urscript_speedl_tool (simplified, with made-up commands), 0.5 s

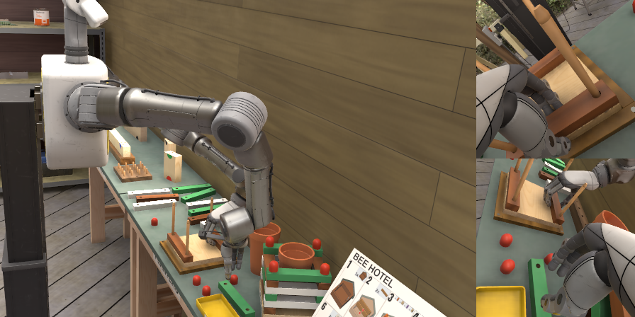R 26 812 1342, 0 100 0, 8 0 100, 35, tips 14 25 134, 25 76 135, 6 76 135, -11 77 131. L -14 879 1660, 0 100 0, 91 0 42, 39, tips 14 -23 134, 25 -78 136, 7 -79 135, -11 -78 131. Camera 926, 2 33 94, 100 -7 0

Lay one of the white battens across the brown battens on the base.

right: speedl(in_tool([0.000, 0.000, 0.000, 0.00, 0.00, 0.00]), a=5)
right: rq_move(169)
right: set_thumb([0.000, 0.000, 0.000])
right: set_index([0.000, 0.000, 0.000])
right: set_middle([0.000, 0.000, 0.000])
right: set_ring([0.000, 0.000, 0.000])
left: speedl(in_tool([0.000, 0.001, -0.062, 0.00, 0.00, 0.00]), a=5)
left: rq_move(154)
left: set_thumb([0.000, -0.002, 0.000])
left: set_index([0.000, 0.006, 0.002])
left: set_middle([0.000, 0.003, 0.000])
left: set_ring([0.000, 0.002, 0.000])
